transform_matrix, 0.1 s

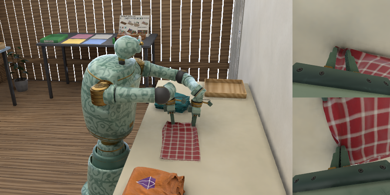R 395 98 15, 16 -9 -98, 29 -95 13, 2. L 518 125 14, -10 -2 -99, 29 -96 -1, 23. Base. Camera 857 -1534 919, -33 85 -40, 94 35 -3
right matrix: 0.941 0.295 0.165 0.395 0.311 -0.947 -0.085 0.098 0.131 0.132 -0.983 0.015; gripper: 0.002
left matrix: 0.951 0.292 -0.103 0.518 0.292 -0.956 -0.018 0.125 -0.104 -0.013 -0.995 0.014; gripper: 0.023
base: 0.000 0.000 0.000

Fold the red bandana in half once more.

right matrix: 0.942 0.294 0.163 0.396 0.311 -0.947 -0.086 0.098 0.129 0.131 -0.983 0.012; gripper: 0.000
left matrix: 0.952 0.284 -0.112 0.519 0.284 -0.959 -0.017 0.125 -0.112 -0.016 -0.994 0.011; gripper: 0.019
